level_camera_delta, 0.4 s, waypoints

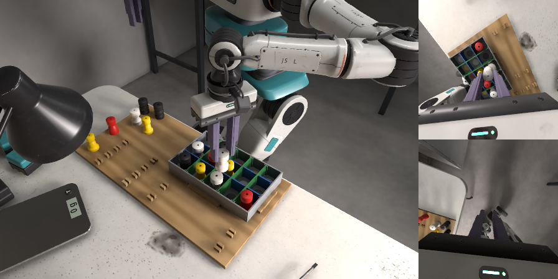R -265 459 1111, 0 100 0, 46 0 89, 24. L 26 526 518, 0 100 -1, -88 -1 -47, 31. Base. Camera 669, -1 68 73, 100 1 0

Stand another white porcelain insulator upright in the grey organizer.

R500500500500500500500 L556509505500500499469 B500500500
